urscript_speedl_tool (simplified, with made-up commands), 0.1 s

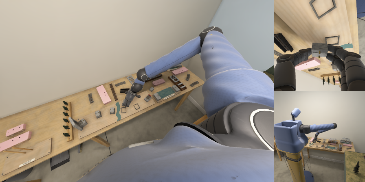R -108 746 452, -42 90 7, -14 1 -99, 42, tips 0 -32 176, 15 32 178, -15 32 178. Base. Head -21 52. Camera 837, 0 79 61, 100 0 0

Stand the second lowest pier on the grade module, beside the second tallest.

speedl(in_tool([-0.068, 0.135, 0.096, -0.36, -0.10, -0.64]), a=5)
rq_move(210)
set_thumb([0.000, 0.000, 0.000])
set_index([0.000, 0.000, 0.000])
set_middle([0.000, 0.000, 0.000])
set_base([0.000, 0.000, 0.00])
set_head([0.00, 0.00])
